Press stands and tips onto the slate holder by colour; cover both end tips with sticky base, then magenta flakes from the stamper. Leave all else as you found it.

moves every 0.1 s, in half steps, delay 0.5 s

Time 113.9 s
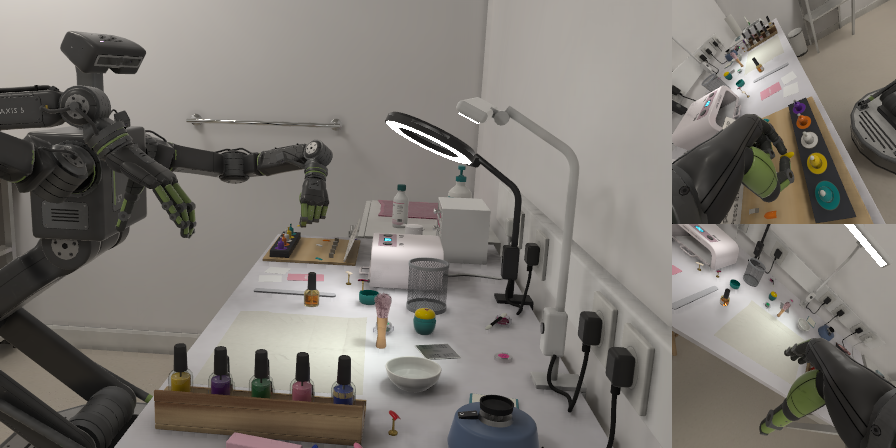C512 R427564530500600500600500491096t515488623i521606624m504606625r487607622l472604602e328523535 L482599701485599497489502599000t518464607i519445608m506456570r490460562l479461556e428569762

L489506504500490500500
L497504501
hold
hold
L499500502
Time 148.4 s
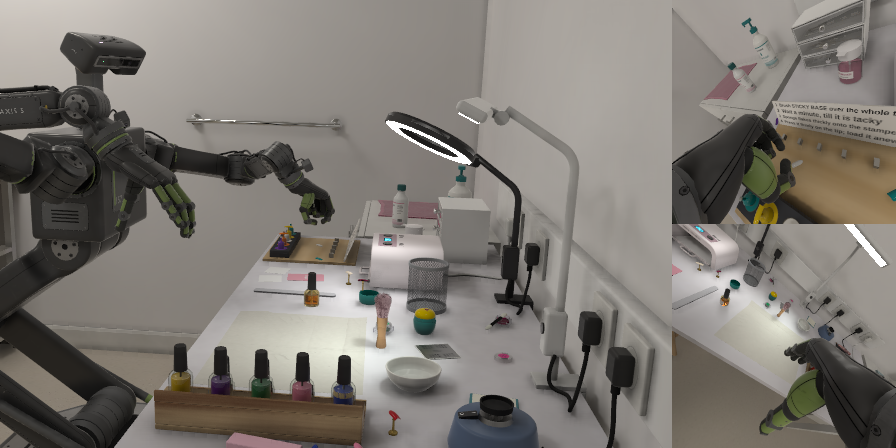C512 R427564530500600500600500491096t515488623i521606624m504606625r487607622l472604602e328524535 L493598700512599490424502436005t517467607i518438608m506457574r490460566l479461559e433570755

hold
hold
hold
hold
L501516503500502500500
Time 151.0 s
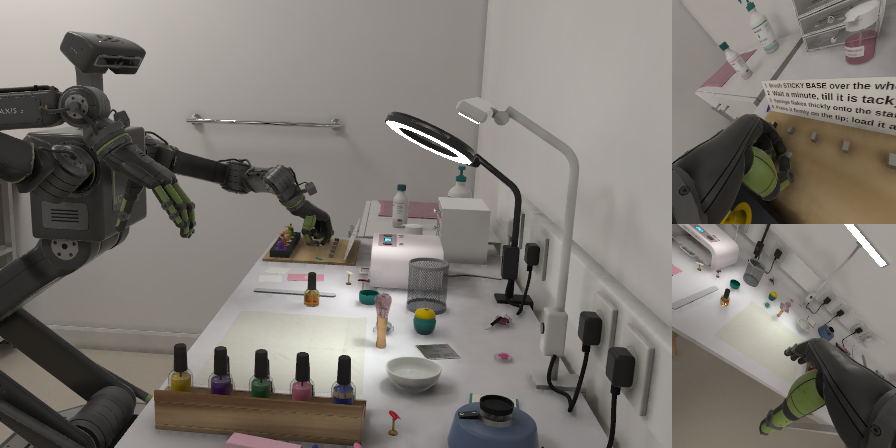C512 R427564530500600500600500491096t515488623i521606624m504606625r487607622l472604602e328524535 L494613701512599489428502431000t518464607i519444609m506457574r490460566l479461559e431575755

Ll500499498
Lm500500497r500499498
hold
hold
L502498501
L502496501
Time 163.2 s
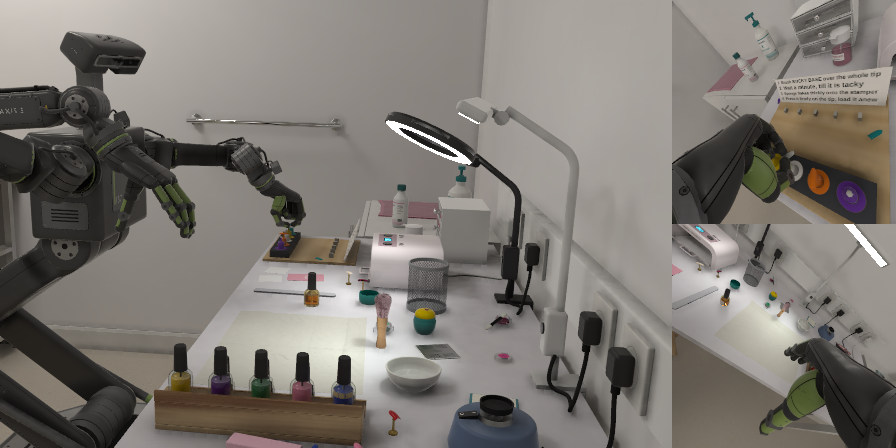C512 R427564530500600500600500491096t515488623i521606624m504606625r487607622l472604602e328524535 L474600695511599489422502437000t518465606i519446608m507457570r490459562l479461557e432560759

hold
hold
hold
hold
hold
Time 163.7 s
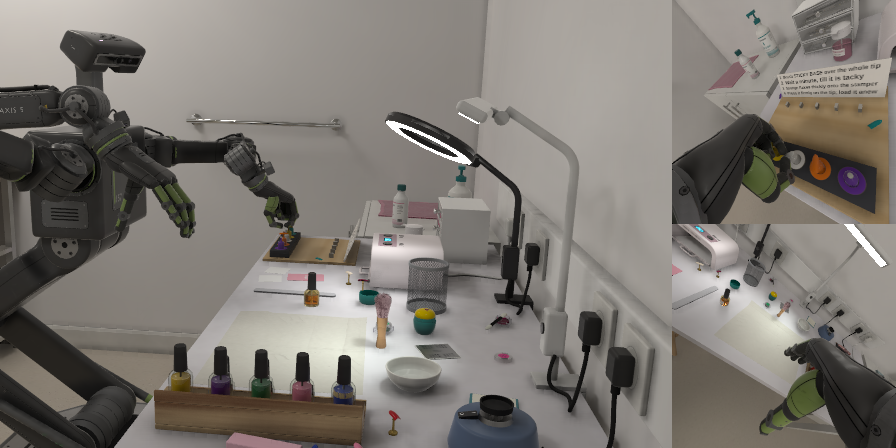C512 R427564530500600500600500491096t515488623i521606624m504606625r487607622l472604602e328523535 L470601696511599489423502437000t518465606i519446608m507457570r490459562l479461557e431557760

L504502500
L508506502
L505508503
L503506504
L501504503
L501504503
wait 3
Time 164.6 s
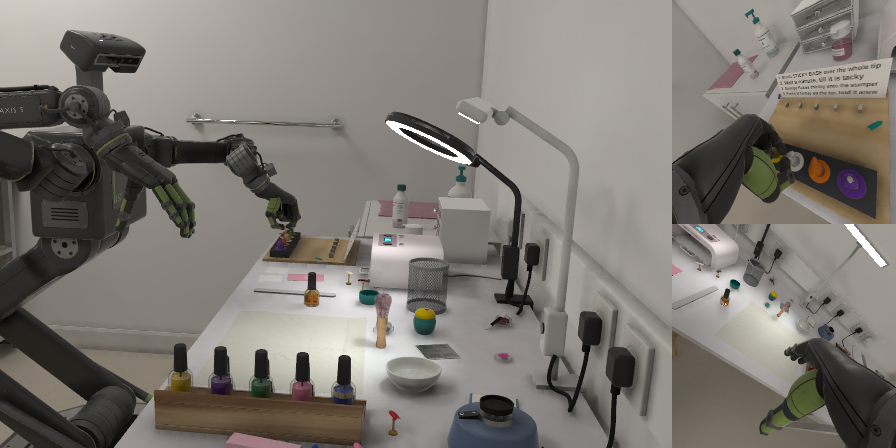C512 R427564530500600500600500491096t515488623i521606624m504606625r487607622l472604602e328523535 L471601696511599489423502437000t518465606i519446608m507457570r490459562l479461557e431557760

Lt500499500i500501500
Lt500499500i500501500
Lt500502500i500498500
Lt500505501i499495500
Lt500506502
Lt500503500i499494500
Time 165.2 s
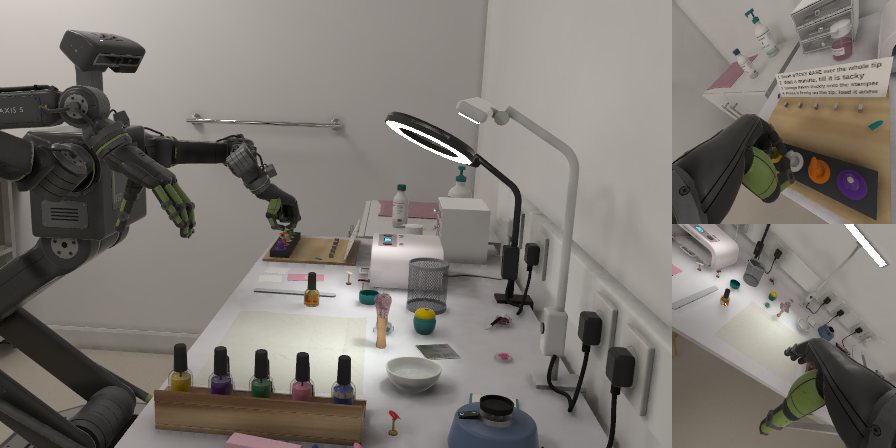C512 R427564530500600500600500491096t515488623i521606624m504606625r487607622l472604602e328523535 L471602696511599489423502437000t518465606i519446608m507457570r490459562l479461557e431558760

Lt500499499m500500502r500500502l500500502
hold
L499496502m500500502r500500502
L499488502m500500502r500500502l500500501
L501486503l500500501
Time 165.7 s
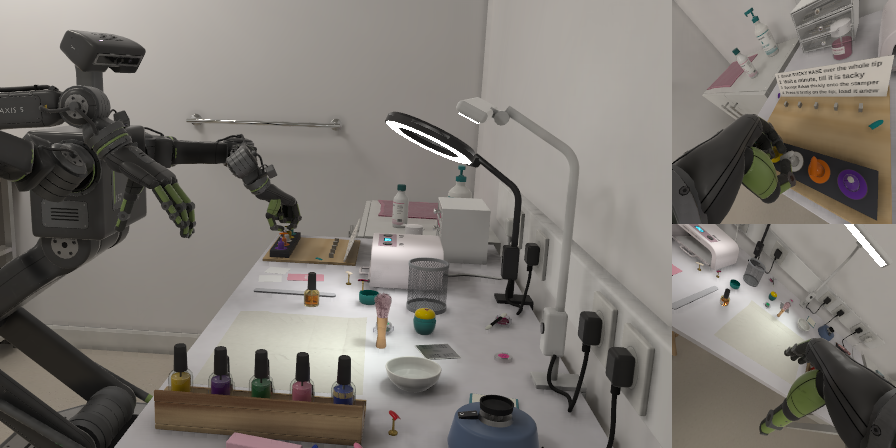C512 R427564530500600500600500491096t515488623i521606624m504606625r487607622l472604602e328523535 L471603696511599489423502437004t518469607i518442608m507457571r490459562l479461557e431558760

Lr500501501
hold
hold
L504498497509500509500t500495501i501505500e516478481
L505498494519500516500e529466463
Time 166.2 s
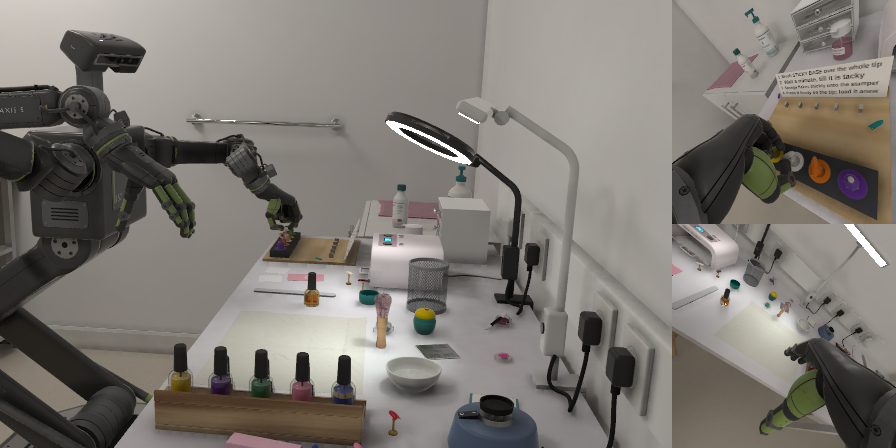C512 R427564530500600500600500491096t515488623i521606624m504606625r487607622l472604602e328523535 L471602696511599489423502437005t518468606i518438608m507457573r490459565l479461559e431557760

Re499496502 L505498494514500511500t500496500i501505500e521474470
Li500505500
L499504502i500505500
L499504502t500504500i500501500e500494500
L499504502t500496497i501506496m500500499r500500499l501500499e500494500
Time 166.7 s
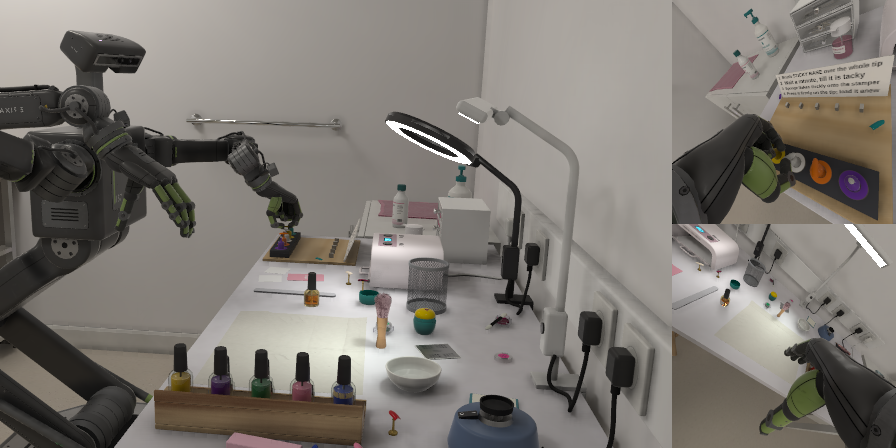C512 R427564531500600500600500491096t515488623i521606624m504606625r487607622l472604602e328523535 L472601696507600494423502437002t518466607i518441608m507457574r490460566l478461559e432555759

Lt502488493i503513491m500500497r500500497l501500497e500496500
Lt501488494i502512493
Lt501491496i501508496m500500497r500500497
L501500503t501490495i501509495m500500497r500499497l500499498
Lt501489494i501509494m500500497
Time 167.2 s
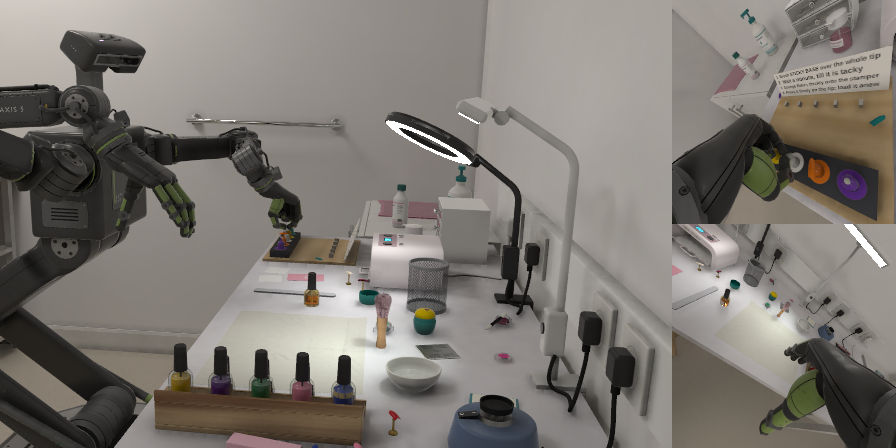C512 R427564531500600500600500491096t515488623i521606624m504606625r487607622l472604602e328523535 L472601695504600498422502437000t518463606i519447608m507457574r490460566l478461559e435552755

Lt502488494i501510494m500500497r500499498l500499498
Lt502487493i501511493m500499498r500499498
Lt502486493l500500499
L501500503t502485492i502512492m500499499l500500499
Lr500499499
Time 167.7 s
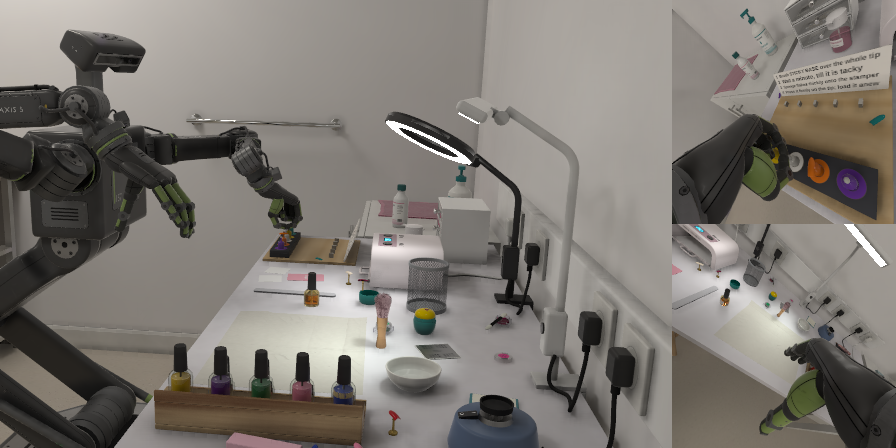C512 R427564530500600500600500491096t515488623i521606624m504606625r487607622l472604602e327522535 L472601695504600498422502437000t518461605i521451606m507457569r490460561l479460556e435551755

Lt503485491i503512491m500500499
Lt503485490i503513490
Lt503485489m500500499r500500499l500499499
Lt503486490i504511491m500500498r500499498l500499498
Lt502491493i503507494m500500497r500499497
L499504502t501496496i501503497l500499498e500492500
L499506502t501501499i501498500m500500497r499499498l500499498e500488500
L500506500t500501500m500499499r499500500l500500499e501486498
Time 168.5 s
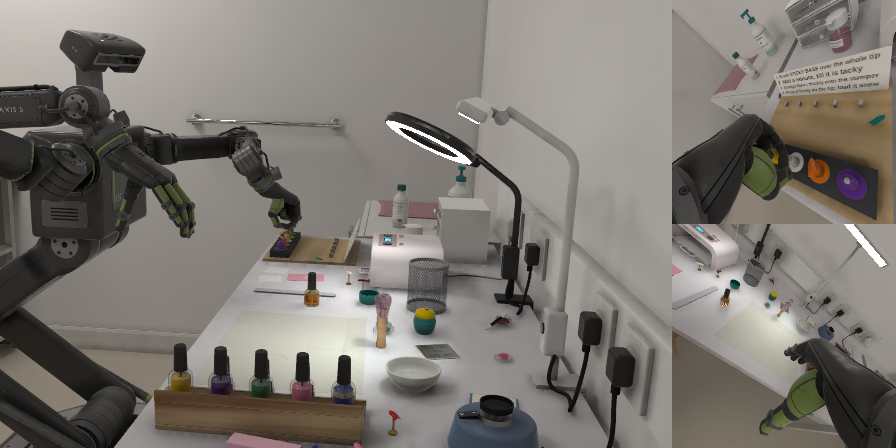C512 R427564530500600500600500491096t515488623i521606624m504606625r487607622l472604602e328522535 L472601695504600498422502437000t517460606i520451607m507456566r490458559l478460553e435551755

Li500498502m500500502r500501502l501501502e502494496
Lt501494498i501505498m500501505r500502504l501502503
Lt502486492i502512492r500501503
Lt503480487i503517487m500500501r500500501l500500501
Li502517487m500499498r500499498l500499499
L501504503i504517488
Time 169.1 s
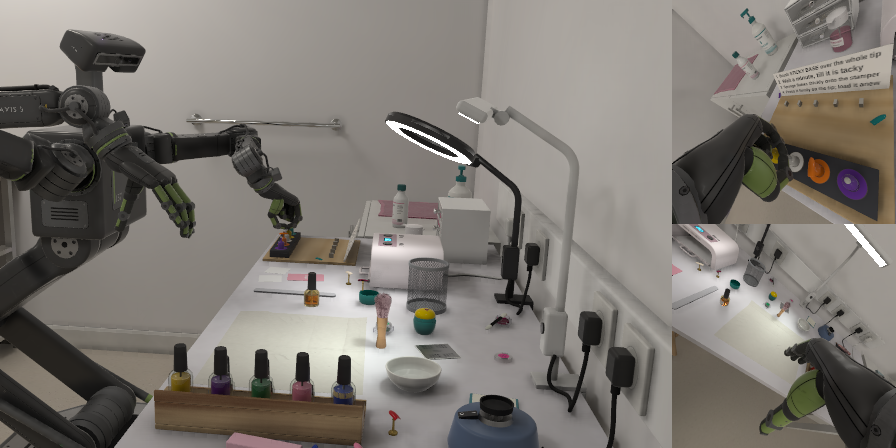C512 R427564530500600500600500491096t515488623i521606624m504606625r487607622l472604602e328522535 L472602695504600498423502437000t517461604i520449606m507455562r490457555l478458550e435549755

Lt504480487m500499498r500499498l500499498
L501508503i504518487
L499514502m500500499
L499518502t504479487i504518487r500500499
L501522503t505479487
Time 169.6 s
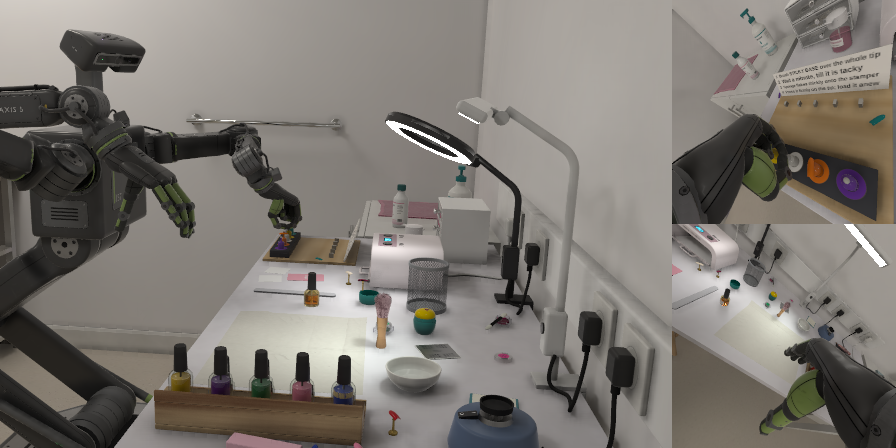C512 R427564530500600500600500491096t515488623i521606624m504606625r487607622l472604602e327522535 L472602695504600498423502437000t516460604i520450605m507456566r490458559l478459553e435549755

hold
hold
L501514503
L501508503
L501506503
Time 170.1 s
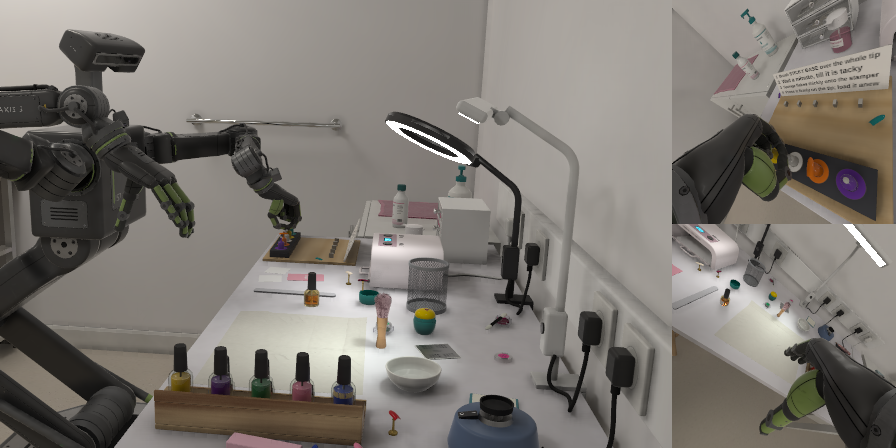C512 R427564530500600500600500491096t515488623i521606624m504606625r487607622l472604602e327522535 L472602695505600498423503437000t516460604i520450606m507455563r490457556l478458551e435549755

hold
Li504518486
hold
hold
L501512503
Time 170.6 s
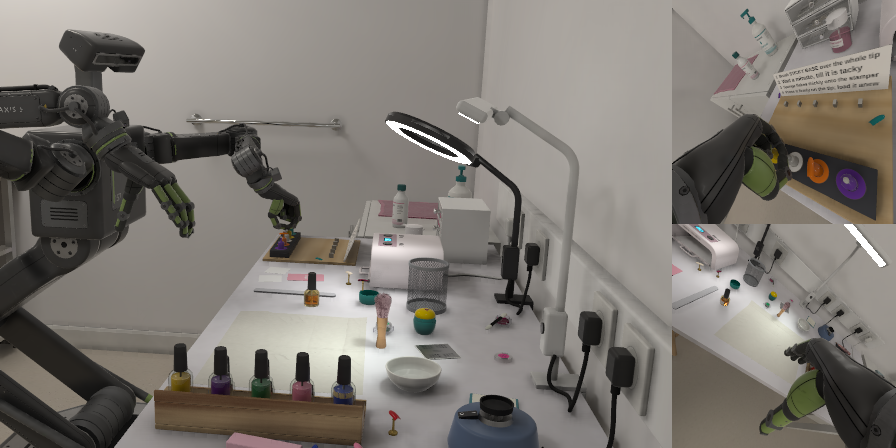C512 R427564530500600500600500491096t515488623i521606624m504606625r487607622l472604602e328522535 L472602695504600498422502437000t516460605i520450606m507455563r490457556l478458551e435549755

L501518503
L501524503t504481487i504517487m500499498r500499499l500499499
L501530503t505480487i504518487r500499498
Lt505479486i504519486r500499499
L501526503t505479487m500501500l501500500
L501516503m500501501
L501506503r500500501l501501501
L501506503
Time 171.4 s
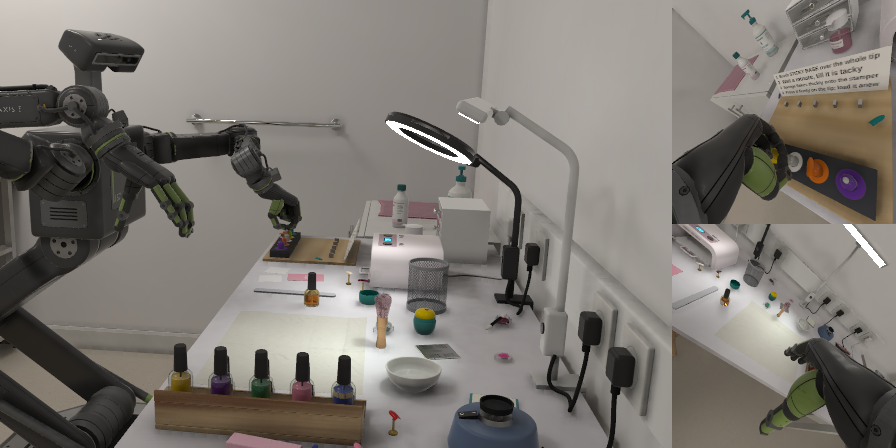C512 R426564530500600500600500491096t515488623i521606624m504606625r487607622l472604602e328522535 L472602695505600498423503437000t516460605i520450606m507455563r490457556l478458551e435549755

hold
hold
L501512503e501498498
L501518503
L501522503
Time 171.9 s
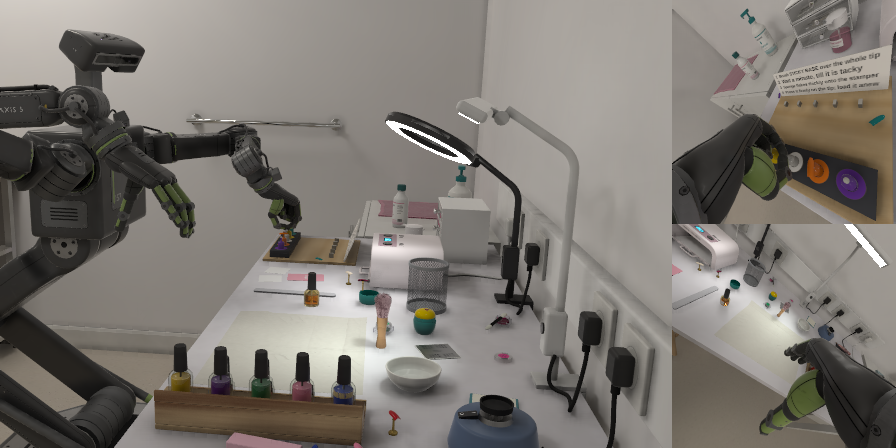C512 R427564530500600500600500491096t515488623i521606624m504606625r487607622l472604602e328522535 L472602695505600498422502437000t516460605i520450606m507455562r490456555l478458550e435549755

L501528503
L501532503
L501536503
L501536503
L499534502i504518487
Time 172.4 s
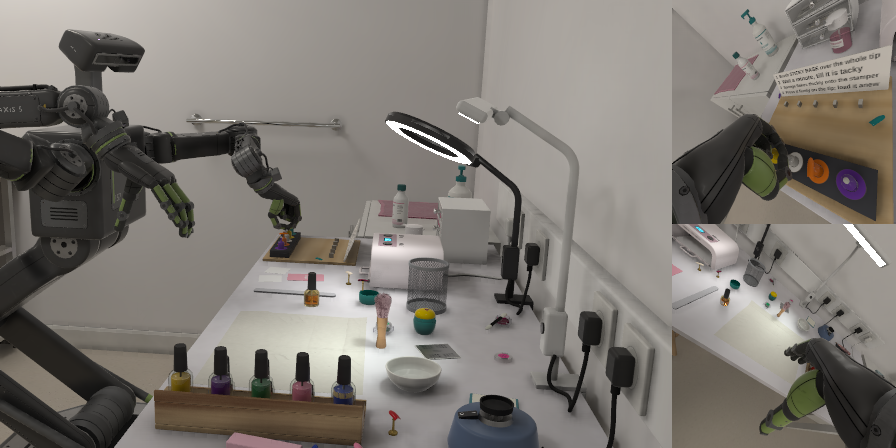C512 R426564530500600500600500491096t515488623i521606624m504606625r487607622l472604602e327522535 L472602695505600498423503437000t516460605i520450606m507455562r490456556l478458551e435548755

L501520503
L501506503
L499504502
L499506502
hold
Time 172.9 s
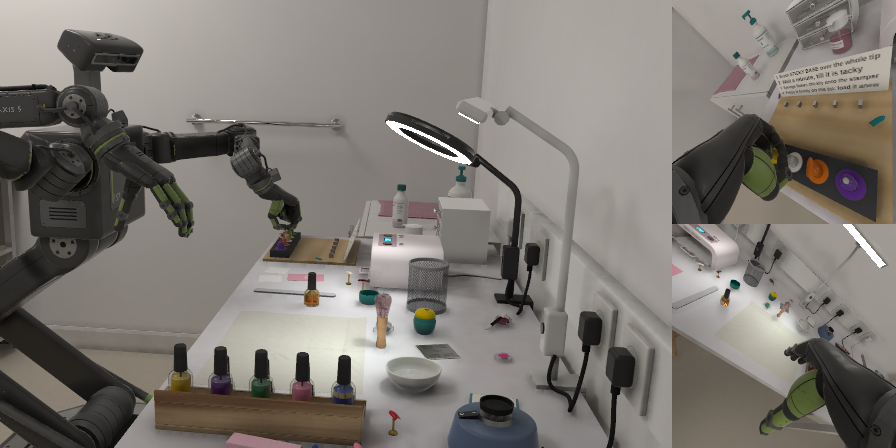C512 R426564530500600500600500491096t515488623i521606624m504606625r487607622l472604602e328522535 L472602695506600498423503437000t516460604i520450605m507455562r490456556l478458551e435549755

hold
hold
L501500503
L501492503
L502484501t504485490i503512490m500501503r499501502l500501501e500482500
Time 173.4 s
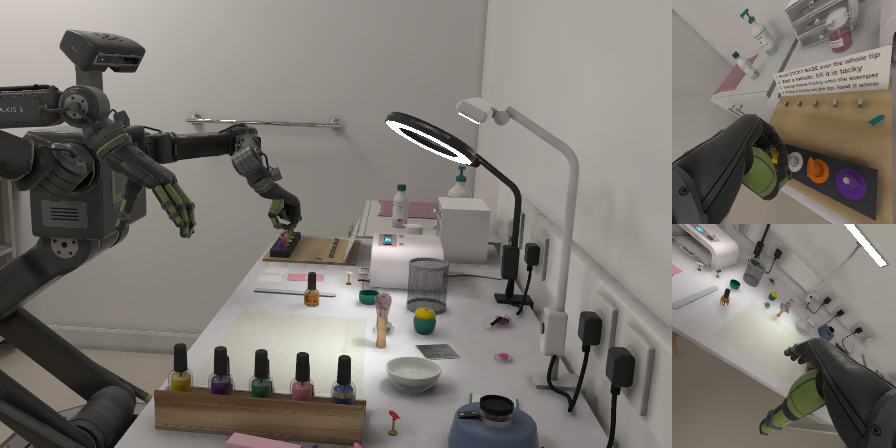C512 R427564530500600500600500491096t515488623i521606624m504606625r487607622l472604602e328522535 L472602695504600498422502437000t516460605i520450607m507455562r490456556l478458551e435549755

L500474500t502499497i500498497m499502507r500503506l501502505e499472497
L500464500t501509501i499489500m499501507r500502506l500501505e496460498
L500462500t501510502i499488502m499500509r500501504l501502507e495458496
L500472500t500509502r500500502e496470498
Li499495501r500500502
Lt500501500r500500502
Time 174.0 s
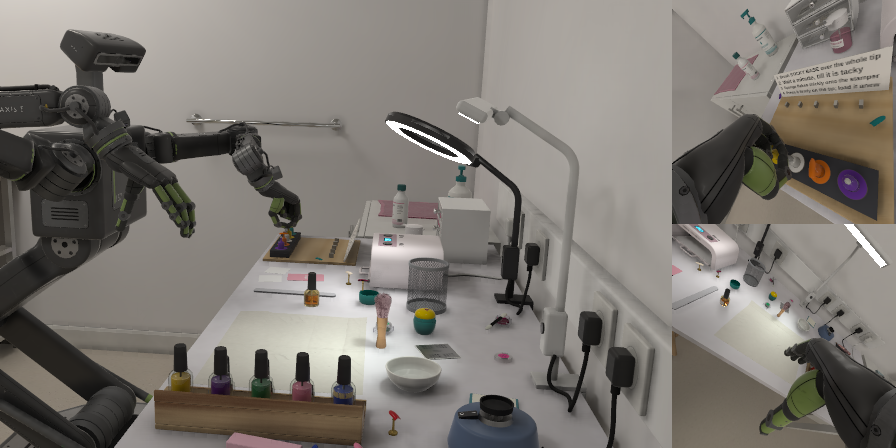C512 R427564530500600500600500491096t515488623i521606624m504606625r487607622l472604602e327522535 L472600695504600498422502437000t516459606i520450607m507455563r490457556l478458551e435547755

Lr500500502
Lr500500502
Lt501499500
Lr500501501
Lt500499500r500501501
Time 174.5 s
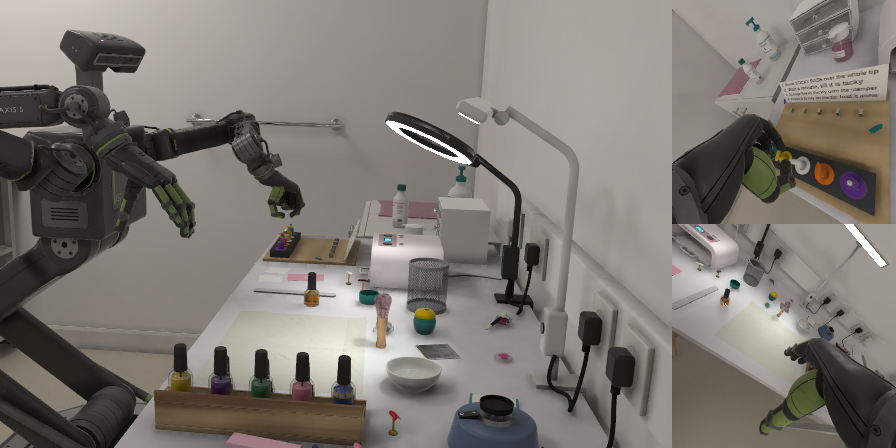C512 R427564530500600500600500491096t515488623i521606624m504606625r487607622l472604602e328522535 L472593695504600498422502437006t517468606i519438608m506456573r490459563l479461559e434539755

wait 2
L515504483498494499500
L535508461495490496500
L550510438494484495500e539494430
L561512425495480493500e541484411
L564512420495478493500e539496401
L563514422493480492500e532510407
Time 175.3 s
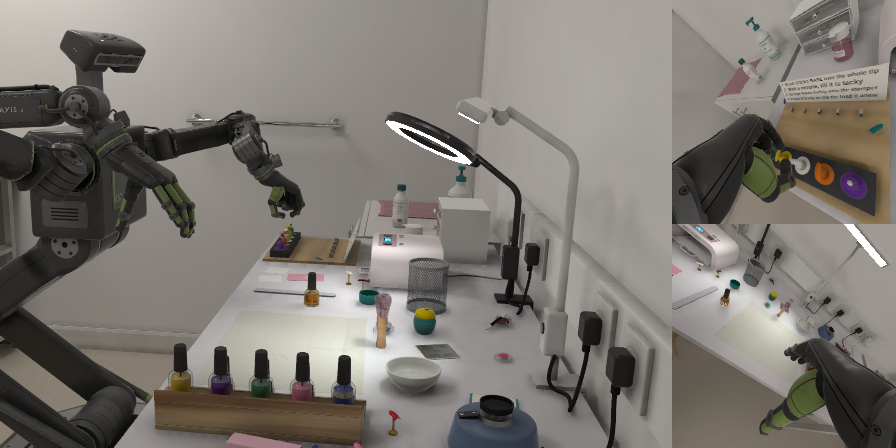C512 R427564530500600500600500491096t515488623i521606624m504606625r487607622l472604602e328522535 L472593695504600498422502437006t517468606i518437608m506456574r490460566l479461559e434540755

L556518431493482492500e524516414
L543522448495484493500
L524532469
L507536490
L502524501
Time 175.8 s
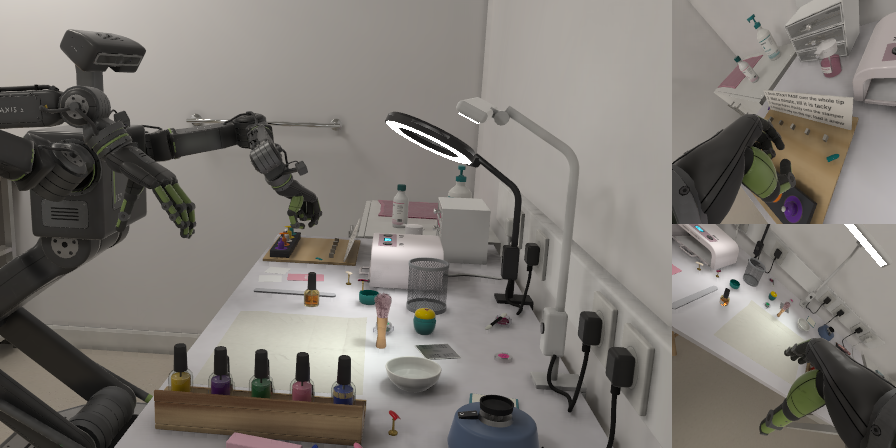C512 R427564530500600500600500491096t515488623i521606624m504606625r487607622l472604602e327522535 L487597676509599495435502424006t517468606i518437608m506456574r490460566l479461559e443539735

L499508502
L499500502
hold
hold
hold
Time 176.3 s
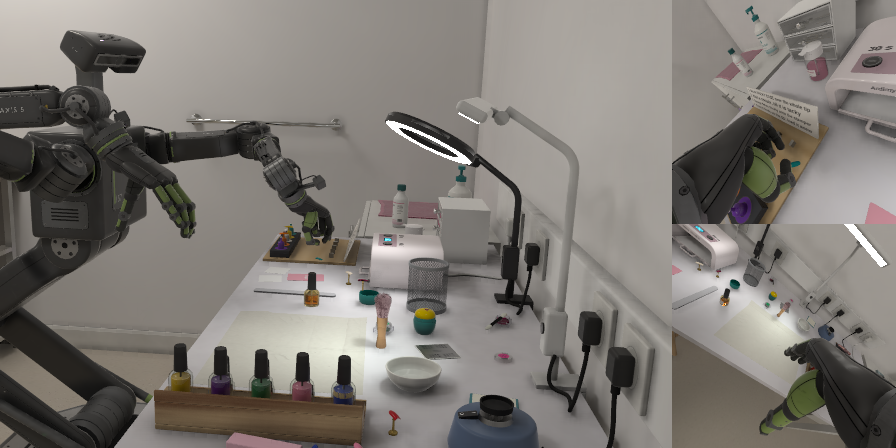C512 R427564530500600500600500491096t515488623i521606624m504606625r487607622l472604602e328523535 L495604666514599493442502419006t517468606i518437608m506456574r490460566l479461559e448544720

hold
hold
hold
L499496502
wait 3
L496516503500502500500
L496532503500506500500
L496536503500508500500
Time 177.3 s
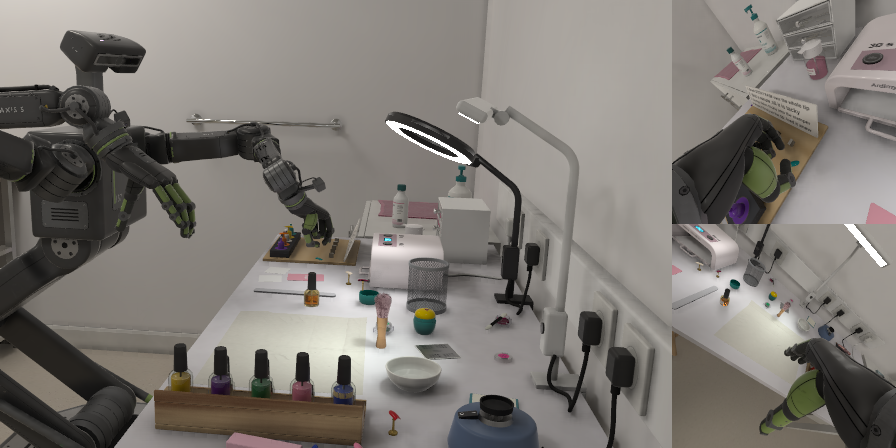C512 R427564530500600500600500491096t515488623i521606624m504606625r487607622l472604602e328523535 L495605666514599492442502419006t517468606i518437608m506456574r490460566l479461559e448545720

L496530503500506500500
L499522502
L499516502
hold
hold
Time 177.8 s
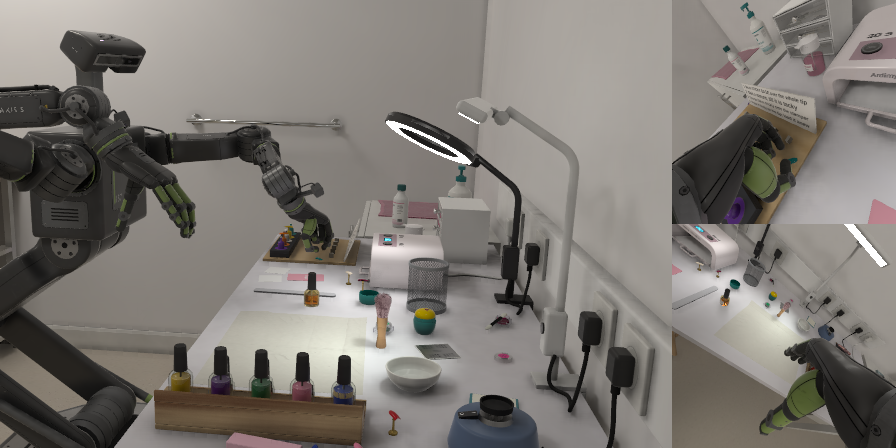C512 R427564530500600500600500491096t515488623i521606624m504606625r487607622l472604602e328523535 L494609666514599492439502421006t517468606i518437608m506456574r490460566l479461559e448547721

Lt501496498i501504498m500500499r500500498l500499499
Lt501492496i501508496m500500497r500500497l500500497
Lt501491496i501509496l501500497
Lt500497499i500504499m501500497r500500497l501500497
Lt499506503i499497503m500500503r500500502l500500503
Lt499505503i499498503m500500502r500500501l500500502
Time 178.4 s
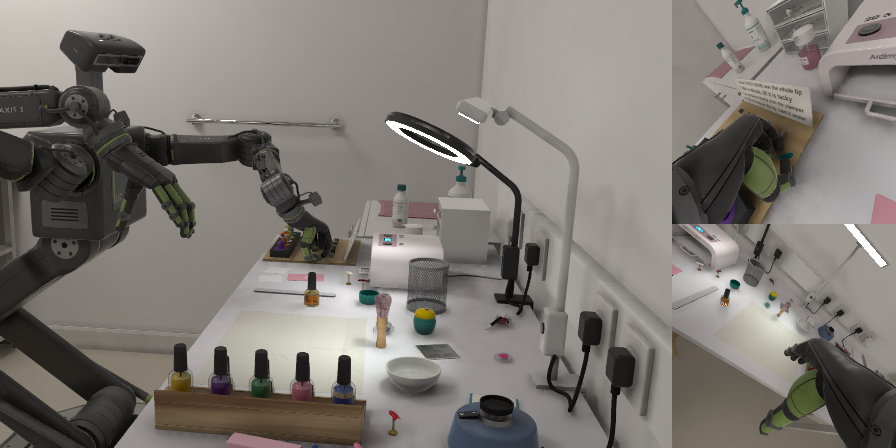C512 R427564530500600500600500491096t515488623i521606624m504606625r487607622l472604602e328523535 L494613666513599492438502422006t517467606i518436608m506456574r490460566l479461559e448550721

Lm500500499r500499500l500499500
Li500501500r500499498l500499498
Lt500499500i500502499m500500497r500499498
Lm500500498r500500498l500500498
Li500501500
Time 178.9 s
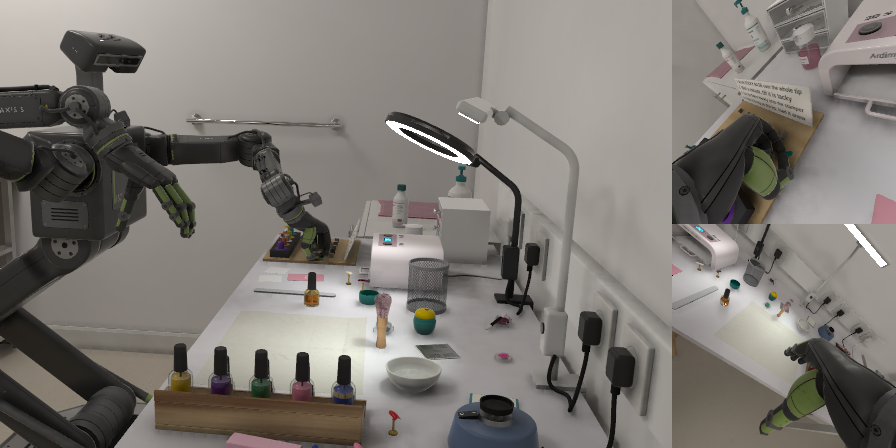C512 R427564530500600500600500491096t515488623i521606624m504606625r487607622l472604602e328523535 L494614666513599492438502422000t518461603i519444605m506457571r490460563l479461556e448550721

Lt500499500
hold
Li500501500
hold
Lt500498500
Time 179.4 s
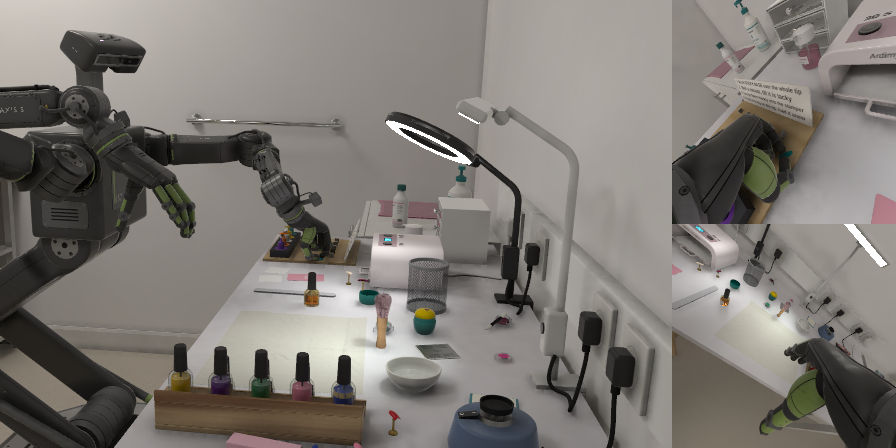C512 R427564530500600500600500491096t515488623i521606624m504606625r487607622l472604602e328523535 L494614666513599492438502422000t517464605i519443607m506457569r490459562l479460556e448550721

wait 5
L499498502m500500499r499499499
hold
L501496503i500502499l500499499
L501494503
L499494502i500502500
L499494502t500498499
hold
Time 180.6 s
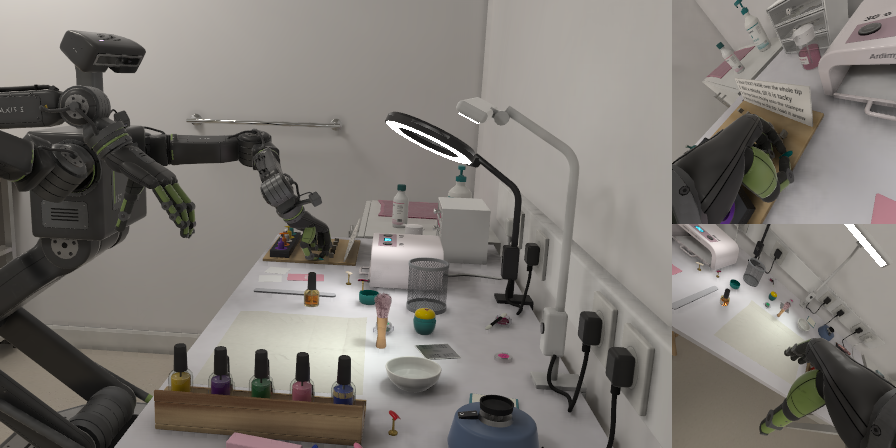C512 R427564530500600500600500491096t515488623i521606624m504606625r487607622l472604602e328523535 L494613666513599492438502422000t517463606i519443607m506456568r490459561l479460555e448550721

hold
hold
hold
Ll501501501
hold
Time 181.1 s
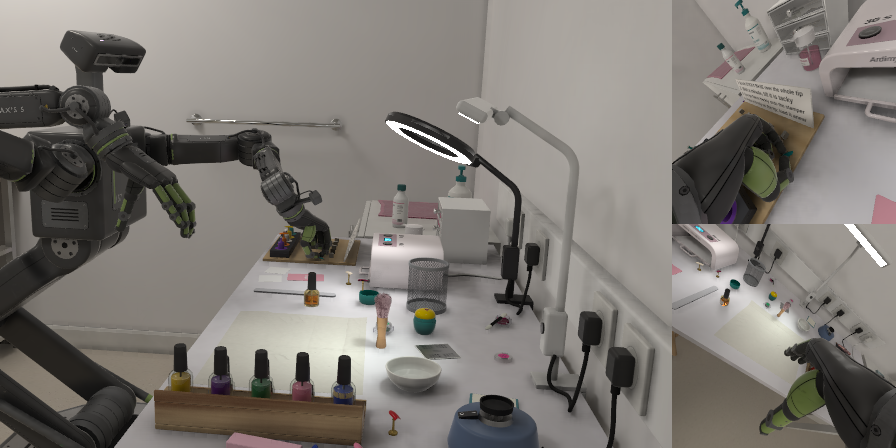C512 R427564530500600500600500491096t515488623i521606624m504606625r487607622l472604602e328523535 L494613666513599492438502422000t517463606i519444607m506457568r490459560l478459554e448549721

hold
Lt500499500i500502499
Lt500498500r500500499l500499499
Lm500499499
hold
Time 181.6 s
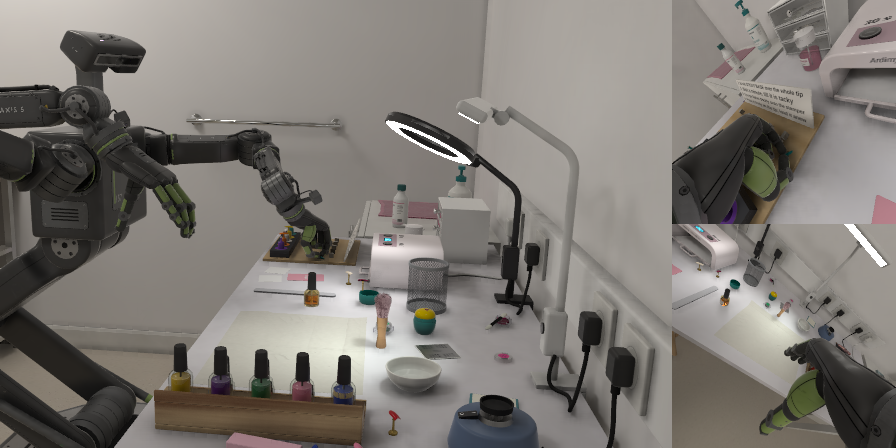C512 R427564530500600500600500491096t515488623i521606624m504606625r487607622l472604602e328523535 L494612666513599492438502422000t517461605i519445607m506457568r490459560l478460555e448549721

Li500501500
hold
hold
Lt501498499
hold
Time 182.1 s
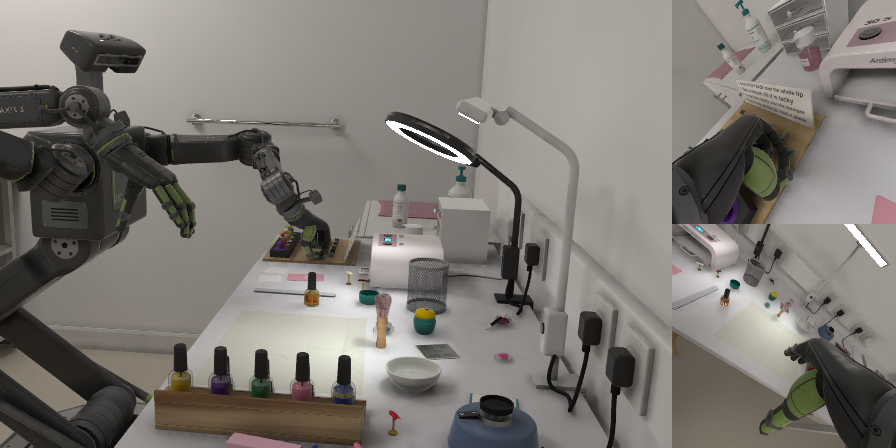C512 R427564530500600500600500491096t515488623i521606624m504606625r487607622l472604602e328523535 L494612666513599492438502422000t517461605i519446606m506456567r490459560l478459554e448549721

hold
hold
hold
L500502500
hold
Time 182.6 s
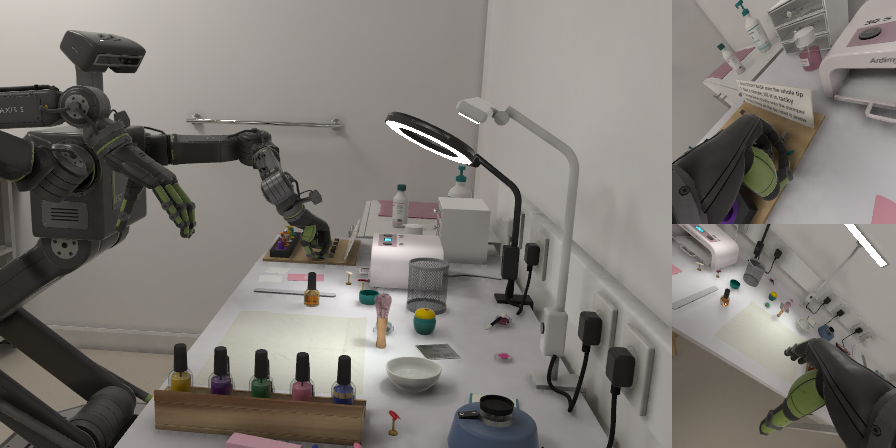C512 R427564530500600500600500491096t515488623i521606624m504606625r487607622l472604602e328523535 L494612666513599492438502422000t517461606i519446606m506456567r490459560l478459554e448549721

hold
hold
L497500510500512500500e497492521
L494500517500524500500t500499500e493486537
L493500523500528500500i500500501m500500501r500500501
L491502522499530502500m500501502l501501501
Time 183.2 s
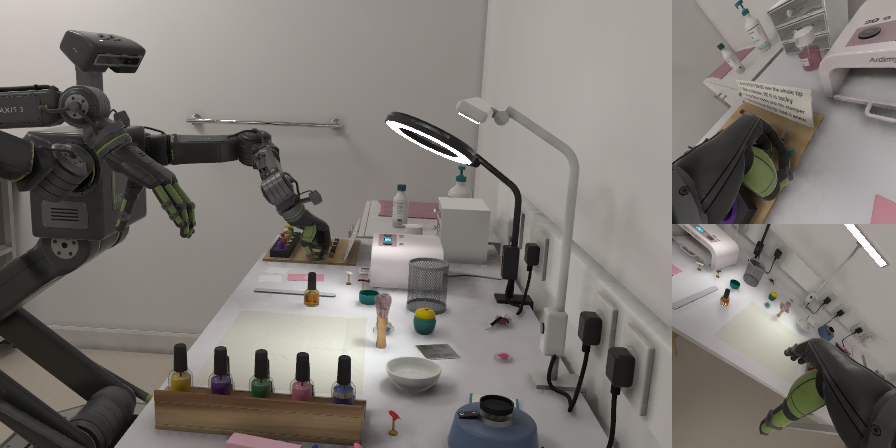C512 R427564530500600500600500491096t515488623i521606624m504606625r487607622l472604602e328523535 L494613666513599492438502422000t518461606i519446606m506456567r490459560l478459554e448549721

L492498521498530499500r500500502
L492498521498528499500m500500502l501501502
L493498519500528500500l500500501
L493498519500528500500r500500501l500500501
L492498521500528500500m500500501
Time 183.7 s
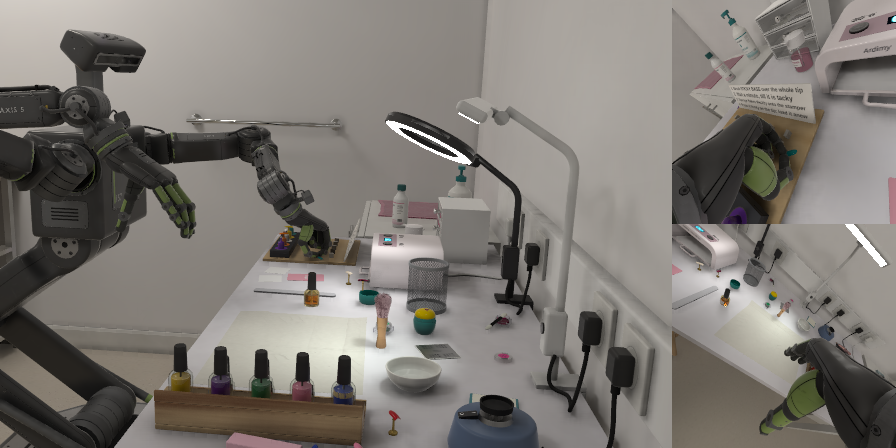C512 R427564530500600500600500491096t515488623i521606624m504606625r487607622l472604602e327522535 L493613669512599490426502433000t518461606i519447607m507456567r490459560l478459554e447548727

L491498522500528500500e481494544
L492500521500530500500m500500501e479492543
L495500520500528500500e480494537
L496498513500516500500
hold
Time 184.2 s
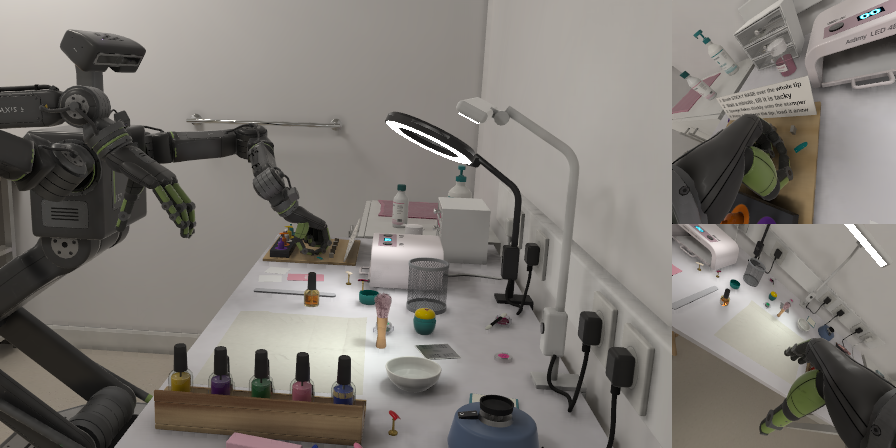C512 R427564530500600500600500491096t515488623i521606624m504606625r487607622l472604602e327522535 L491613674509599487411502455000t518460606i519446607m507456569r490459562l478460556e443547740

L500498500
hold
hold
hold
hold
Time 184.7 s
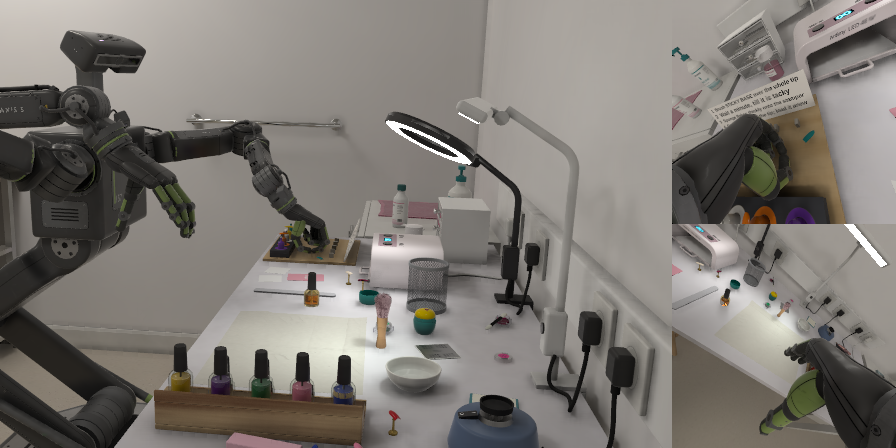C512 R427564530500600500600500491096t515488623i521606624m504606625r487607622l472604602e328523535 L489613678506599486403502475000t518460606i519446607m507456570r490459562l478460556e438545750

L502486501499498502500t500500499m500500501r500501501l501500501
L504476497499492502500t500503500i499496501m500500502r500500502l500500502
L504478491500480500500t500507501i499492501r500500502l500501502
L507490486501470498500t500508501i499492501m500500502r500500502l500500502
L509496482500466500500m500500502r500500502
L511498483500464500500l501500501
L510498485500464500500m500500502r500501501e520500450
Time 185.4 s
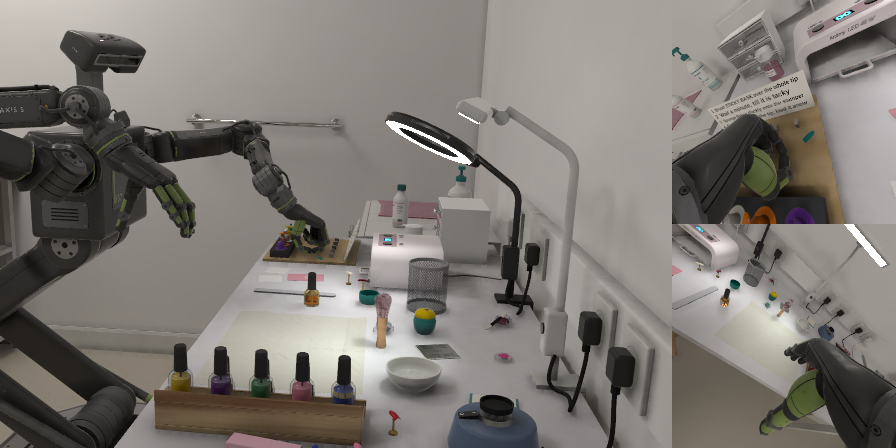C512 R427564530500600500600500491096t515488623i521606624m504606625r487607622l472604602e328523535 L489612678506599485403502474000t518460606i519446607m507456570r490459562l479460556e438545749

L508500484500464500500e518500449
L509498482500464500500e516504448
L509500482500464500500e515508447
L511498483500466500500e512506448
L510498485501468498500e509502449
